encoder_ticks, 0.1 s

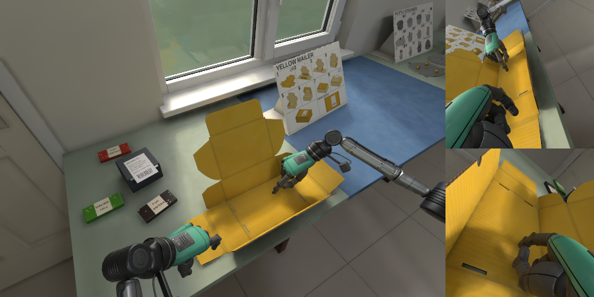R joints 56 27 -35 76 78 -76 -55, 592 -103 3, 3 11 -99, 21 97 11, 0, tips 33 78 94, 29 110 121, 5 40 64, -10 38 59, -22 38 55. L joints 34 53 -5 101 96 -91 -56, 481 279 96, 3 -12 -99, -21 97 -12, 44, tips 16 -5 122, 15 -84 119, 6 -43 74, -10 -40 66, -21 -39 59. Torso joints 168. Base. Camera 265 330 679, 63 -33 -70, -48 -88 -2
2684,2355,1652,2917,2930,1182,1420,0,33,78,94,29,110,121,5,40,64,-10,38,59,-22,38,55,2433,2649,1990,3199,3143,1017,1409,44,16,-5,122,15,-84,119,6,-43,74,-10,-40,66,-21,-39,59,168,0,0,2048

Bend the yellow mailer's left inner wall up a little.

2690,2351,1630,2907,2901,1179,1428,0,33,79,94,26,90,126,5,40,64,-10,38,59,-22,38,55,2489,2622,1939,3149,3118,1007,1383,29,16,-16,107,16,-74,107,6,-43,73,-10,-40,66,-21,-38,59,167,0,0,2048
